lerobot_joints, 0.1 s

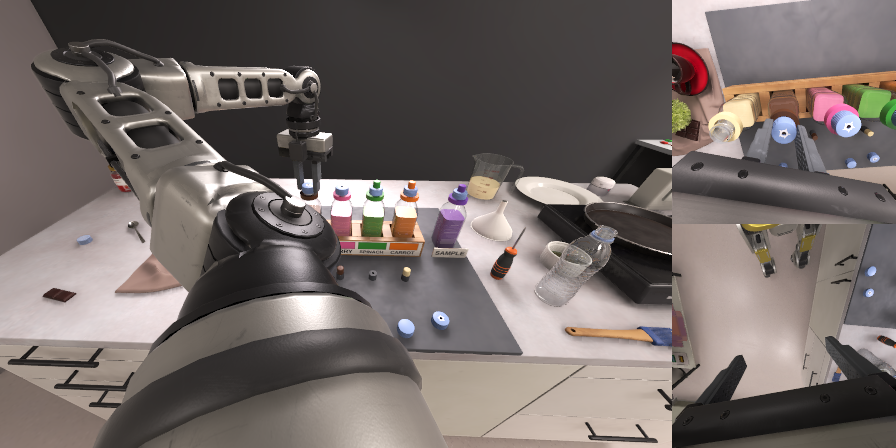R joints 136 26 -96 97 -47 100 -107, 340 -72 380, 0 0 -100, 0 100 0, 110. L joints 63 132 -68 105 -73 87 29, 143 591 200, 0 -1 -100, 81 -59 0, 31. Torso joints 475. Base. Head 74 37. Camera 64 83 463, 22 77 -60, 96 -28 0
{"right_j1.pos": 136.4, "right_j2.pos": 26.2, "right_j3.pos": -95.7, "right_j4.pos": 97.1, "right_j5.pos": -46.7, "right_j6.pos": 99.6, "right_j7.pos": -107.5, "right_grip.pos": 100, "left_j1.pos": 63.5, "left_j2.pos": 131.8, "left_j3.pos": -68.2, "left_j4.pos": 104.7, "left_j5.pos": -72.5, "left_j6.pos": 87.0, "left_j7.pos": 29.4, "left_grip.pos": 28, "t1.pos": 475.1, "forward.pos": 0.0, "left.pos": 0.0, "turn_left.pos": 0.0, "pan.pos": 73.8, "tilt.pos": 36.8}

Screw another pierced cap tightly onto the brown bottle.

{"right_j1.pos": 136.4, "right_j2.pos": 26.2, "right_j3.pos": -95.8, "right_j4.pos": 97.2, "right_j5.pos": -46.8, "right_j6.pos": 99.5, "right_j7.pos": -107.4, "right_grip.pos": 100, "left_j1.pos": 67.0, "left_j2.pos": 130.8, "left_j3.pos": -69.3, "left_j4.pos": 104.7, "left_j5.pos": -74.7, "left_j6.pos": 89.1, "left_j7.pos": 1.6, "left_grip.pos": 0, "t1.pos": 475.9, "forward.pos": 0.1, "left.pos": 0.0, "turn_left.pos": 0.0, "pan.pos": 73.6, "tilt.pos": 36.8}
